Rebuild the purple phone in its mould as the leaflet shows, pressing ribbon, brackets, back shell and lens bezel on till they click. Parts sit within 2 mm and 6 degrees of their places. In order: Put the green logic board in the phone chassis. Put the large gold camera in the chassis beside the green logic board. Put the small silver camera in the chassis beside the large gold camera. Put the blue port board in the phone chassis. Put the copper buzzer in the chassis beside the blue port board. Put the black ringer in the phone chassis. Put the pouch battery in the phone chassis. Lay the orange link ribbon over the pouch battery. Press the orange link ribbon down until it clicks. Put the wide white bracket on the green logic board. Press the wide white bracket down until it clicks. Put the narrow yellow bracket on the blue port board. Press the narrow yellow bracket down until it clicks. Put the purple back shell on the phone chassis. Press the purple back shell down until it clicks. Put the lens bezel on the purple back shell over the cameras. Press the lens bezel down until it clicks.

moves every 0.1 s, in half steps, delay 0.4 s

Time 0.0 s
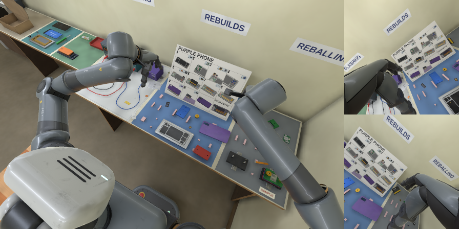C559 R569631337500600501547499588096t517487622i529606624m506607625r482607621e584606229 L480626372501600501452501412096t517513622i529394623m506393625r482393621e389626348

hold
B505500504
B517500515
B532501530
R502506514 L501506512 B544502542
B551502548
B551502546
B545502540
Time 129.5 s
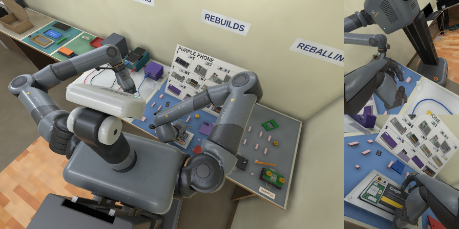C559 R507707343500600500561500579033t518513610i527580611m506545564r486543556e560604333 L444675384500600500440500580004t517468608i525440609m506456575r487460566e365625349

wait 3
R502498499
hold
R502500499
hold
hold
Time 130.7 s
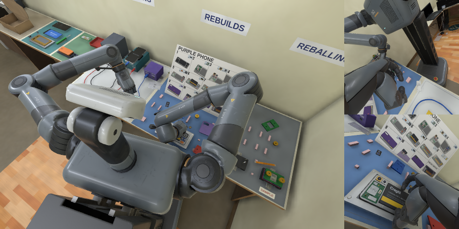C559 R508707343500600500561500579033t518513610i527580611m506545564r486543556e560604333 L444675384500600500440500580004t517468608i525440609m506456575r487460566e365625349

hold
hold
Rt500505499i500495500
hold
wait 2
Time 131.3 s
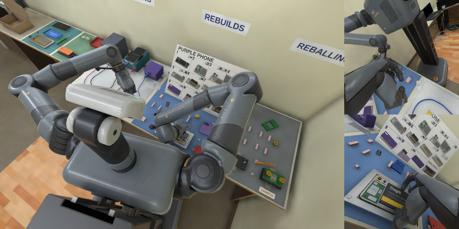C559 R508708343500600500561500579033t518513610i527580610m506545564r486543556e560604333 L444675384500600500440500580004t517468608i525440609m506456575r487460566e365625349

R502502499
R500500500
hold
hold
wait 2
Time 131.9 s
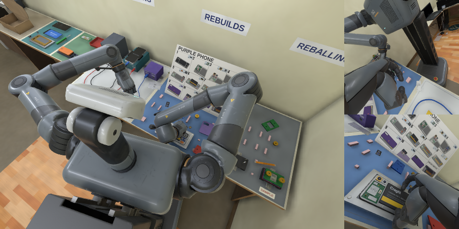C559 R508708343500600500561500579033t517513610i527580611m506545564r486543556e560604333 L444675384500600500440500580004t517468608i525440609m506456575r487460566e365625349

R501502502
R501506502
hold
hold
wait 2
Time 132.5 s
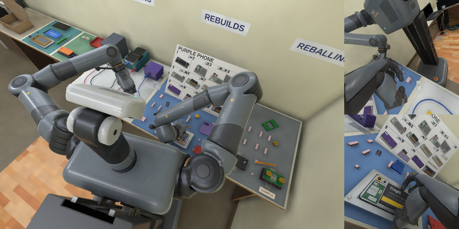C559 R508708343500600500561500579033t517513610i527579611m506545564r486543556e560604333 L444675384500600500440500580004t517468608i525440609m506456575r487460566e365625349

hold
R500502500t500503500i500497500
R500498500t500499500i500499500
R500496500t500499501i500501501
R500492500t500498503i500502503
R500488500t500497505i500504505m500500502r500499502
R500488500t500497504m500499505r500499505
R500492500m500498507r500500506
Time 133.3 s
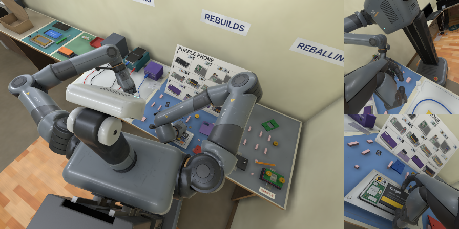C559 R508707343500600500561500579033t517513610i527579611m506545564r486543556e560604333 L444675384500600500440500580004t517468608i525440609m506456575r487460566e365625349

Rm500499508r500499505
Rr500499505
Rm500501504r500499504
Rm500500502r500499504
